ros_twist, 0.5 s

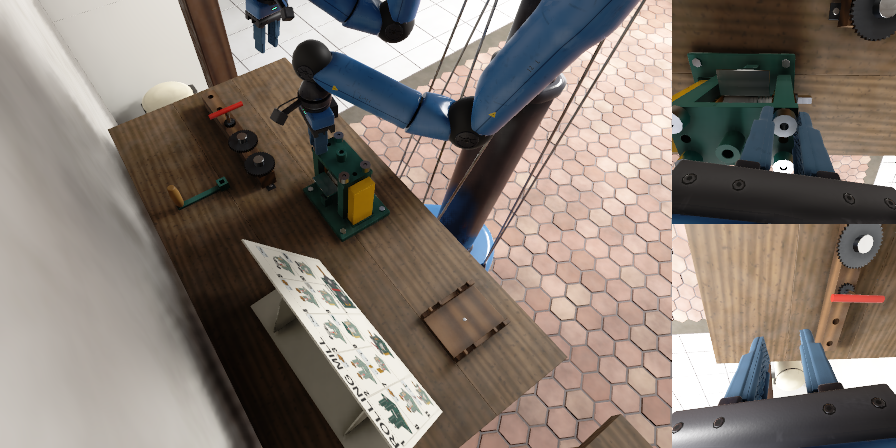R 393 -396 241, 15 -8 -99, 92 39 11, 34. L 391 -73 176, 0 0 -100, -3 -100 0, 23. Base. Camera 624 548 880, -21 -48 -85, -91 42 -1

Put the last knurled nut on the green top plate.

right_twist: {linear: {x: 0.000, y: 0.000, z: 0.000}, angular: {x: 0.00, y: 0.00, z: 0.00}}
right_gripper: {position: 0.034}
left_twist: {linear: {x: 0.001, y: -0.001, z: 0.000}, angular: {x: 0.00, y: 0.00, z: -0.29}}
left_gripper: {position: 0.037}
cmd_vel: {linear: {x: 0.000, y: 0.000}, angular: {z: 0.000}}
